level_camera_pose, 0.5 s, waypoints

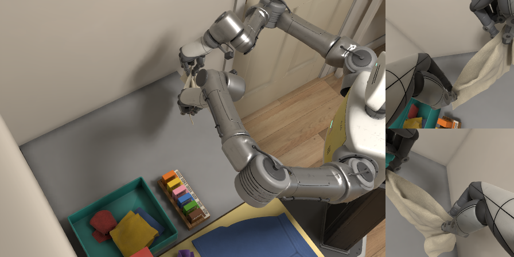R 65 1250 996, 0 100 0, -99 0 -12, 0, tips 17 41 135, 18 57 136, 7 49 68, -11 47 60. L 66 1250 833, 0 100 0, 96 0 -29, 0, tips 18 -45 133, 18 -59 134, 7 -49 67, -11 -46 60. Base. Camera 1504, 5 85 52, 100 -6 0
R516813499500600500401500488000t500500500i500500500m500500500r500500500 L517812458500600500596500471000t500500500i500500500m500500500r500500500 B500500500

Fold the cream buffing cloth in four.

R516814497493599489400493498000t502521492i504479491m500499501r500499500 L515808457500600494598499480000t501487495i502514494r500501500
